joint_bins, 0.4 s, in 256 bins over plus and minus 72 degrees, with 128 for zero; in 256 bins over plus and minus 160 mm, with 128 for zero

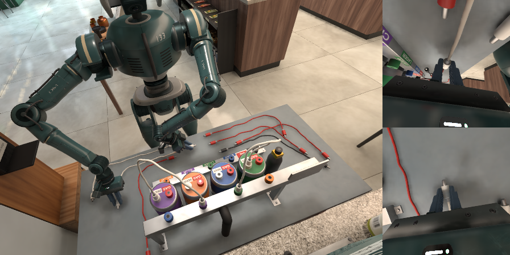R joints 71 58 -118 97 -143 38 -102, 461 -332 29, 41 -3 -91, -8 -100 0, 16. L joints 68 -5 -124 85 74 -95 8, 299 65 36, 3 60 -80, -100 6 1, 16. Torso joints 477. Base. Camera 868 -19 868, -63 12 -76, 30 95 -10

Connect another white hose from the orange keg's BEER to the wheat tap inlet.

124 117 139 141 126 170 179 0 145 159 138 167 130 132 138 0 127 128 128 128
